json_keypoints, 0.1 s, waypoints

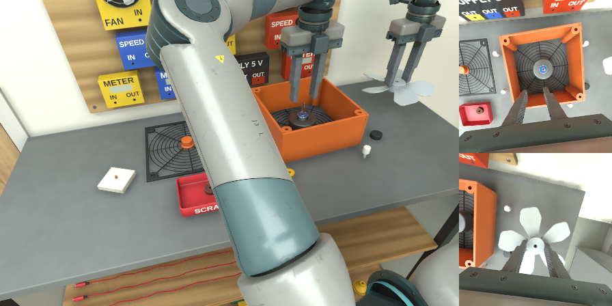R 652 -285 118, 0 0 -100, 5 -100 0, 47. L 603 32 155, 1 0 -100, 5 -100 0, 43. Base. Camera 3 355 546, 74 -15 -66, -24 -97 -5
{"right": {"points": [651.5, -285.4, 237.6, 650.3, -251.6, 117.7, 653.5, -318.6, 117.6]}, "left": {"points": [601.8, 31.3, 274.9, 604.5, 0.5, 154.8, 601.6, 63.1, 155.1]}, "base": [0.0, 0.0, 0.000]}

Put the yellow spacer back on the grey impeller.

{"right": {"points": [651.8, -244.4, 261.6, 651.0, -215.5, 141.7, 654.0, -272.5, 141.5]}, "left": {"points": [562.8, 58.1, 274.8, 564.7, 27.2, 154.7, 561.4, 89.8, 154.9]}, "base": [-0.1, 0.2, 0.000]}
